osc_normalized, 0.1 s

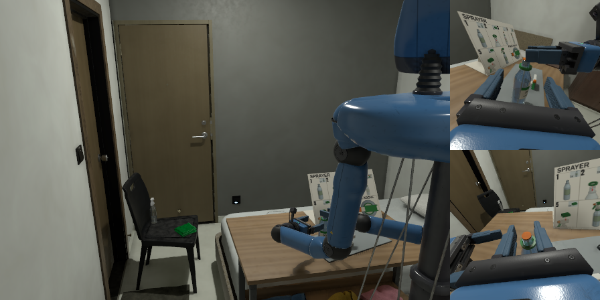R 485 29 1007, 96 19 -20, 19 -98 -1, 37. L 468 104 971, 32 -95 -7, -95 -32 1, 85. Base. Camera -789 864 1735, 93 -24 -27, -26 -97 -2

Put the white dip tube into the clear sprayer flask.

[0.000, 0.000, 0.000, 0.000, 0.000, 0.000, 0.14, 0.000, 0.000, 0.000, 0.000, 0.000, 0.000, -0.81, 0.000, 0.000, 0.000]
